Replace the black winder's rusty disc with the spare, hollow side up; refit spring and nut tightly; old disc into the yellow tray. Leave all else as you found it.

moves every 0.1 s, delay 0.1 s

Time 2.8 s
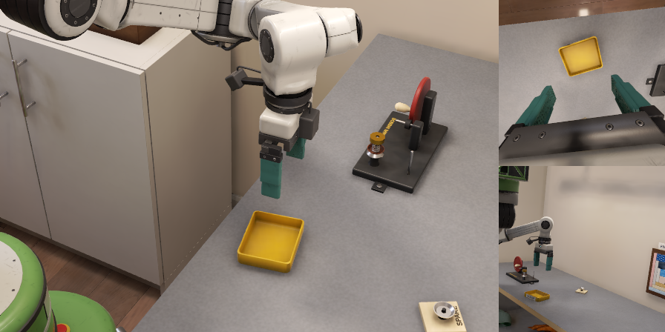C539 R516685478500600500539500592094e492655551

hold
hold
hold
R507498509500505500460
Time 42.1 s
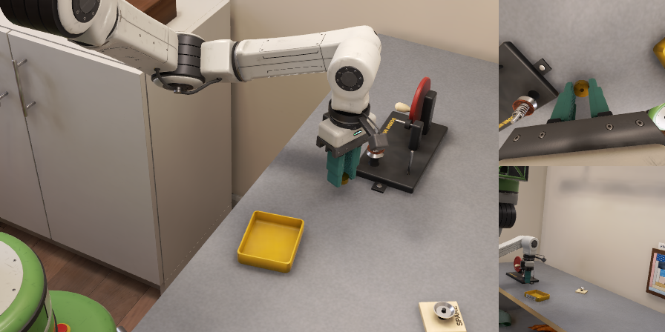C539 R544722514500600500421500439025e470679547

R500512500
hold
hold
R500500500
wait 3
R500500500500500500510
hold
hold
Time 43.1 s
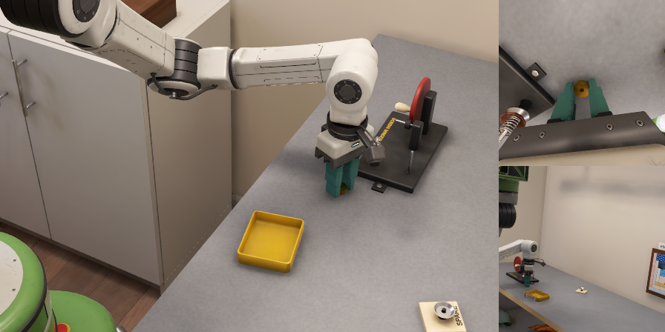C539 R544725514500600500421500439025e469680547

hold
hold
hold
R500496500
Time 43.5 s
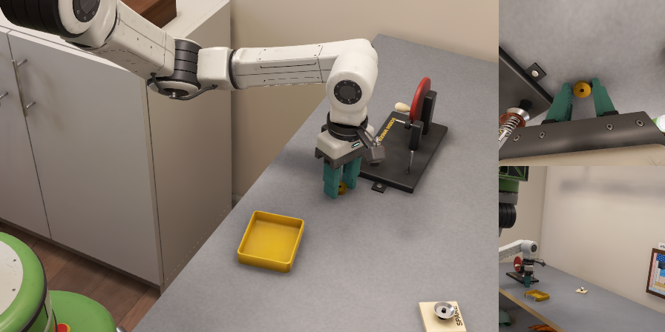C539 R544725514500600500421500439035e469680547

R500488500
R500480500
R501473501
R504467504
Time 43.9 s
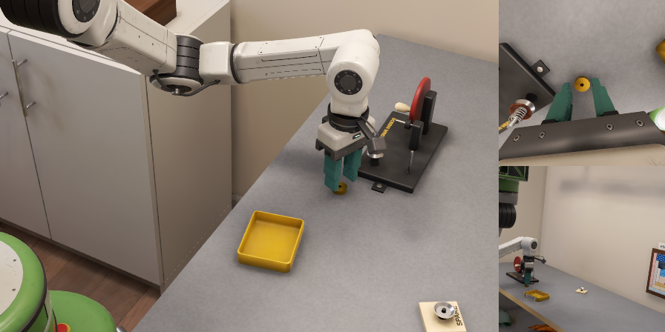C539 R545717515500600500421500439035e471677548

R509461509
R516464516
R524476523
R529489528
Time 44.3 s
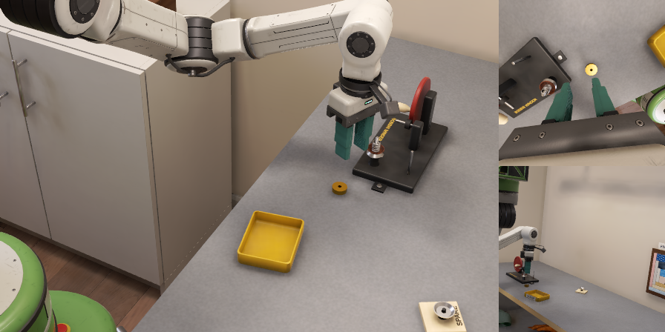C539 R551703521500600500421500439035e478668552

R529499528
R524506523
R514513514
R506518506
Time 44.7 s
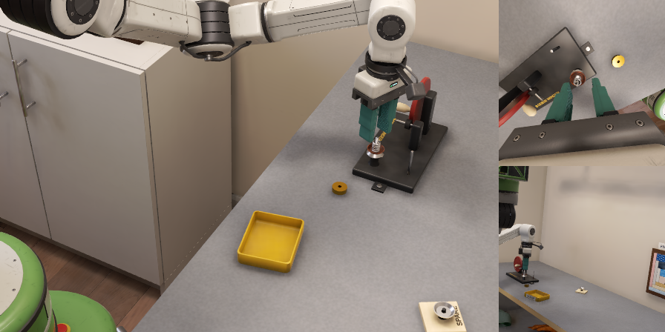C539 R561705530500600500421499439035e483663552

R502519502
R500515501
R499508500
hold
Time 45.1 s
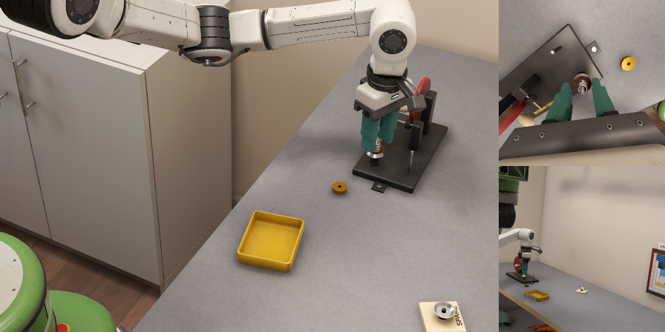C539 R562712531500600500421500439035e482665551

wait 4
R500499499
hold
hold
hold
R500500500500500500497
hold
hold
